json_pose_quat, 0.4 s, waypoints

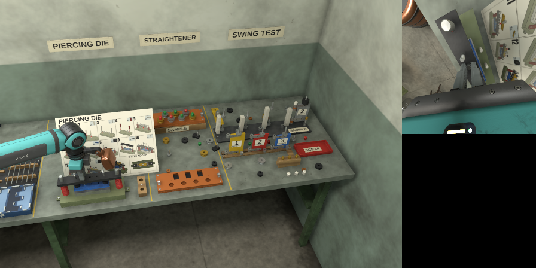R 445 -583 129, 0 1 -100, 99 -12 0, 11. Base. Camera -640 -883 1300, 73 -13 -67, -15 -99 3
{"arm": {"position": [0.445, -0.583, 0.129], "rotation": [0.002, -0.748, -0.664, -0.002], "gripper": 0.011}, "base": [0.000, 0.000, 0.000]}

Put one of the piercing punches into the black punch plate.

{"arm": {"position": [0.446, -0.584, 0.129], "rotation": [-0.001, -0.750, -0.662, 0.002], "gripper": 0.000}}
